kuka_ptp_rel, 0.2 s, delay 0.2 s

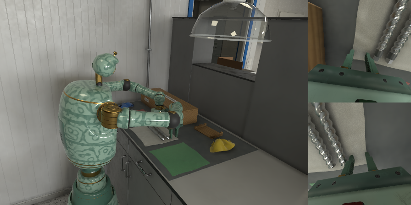R joints 93 22 -95 78 -124 99 -64, 549 -109 916, 0 -1 -100, 100 1 0, 33. L joints 96 22 -100 79 -118 94 -61, 551 111 919, 1 -1 -100, -100 -2 -1, 33. Torso joints 317. Base. Camera -233 -1199 1644, 46 82 -34, 88 -47 5

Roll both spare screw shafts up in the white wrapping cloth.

R: PTP_REL {A1 -0.17, A2 -0.27, A3 -0.04, A4 -0.41, A5 -0.02, A6 -0.16, A7 -0.04}
L: PTP_REL {A1 -0.21, A2 -0.08, A3 -0.03, A4 -0.16, A5 -0.04, A6 -0.18, A7 0.02}
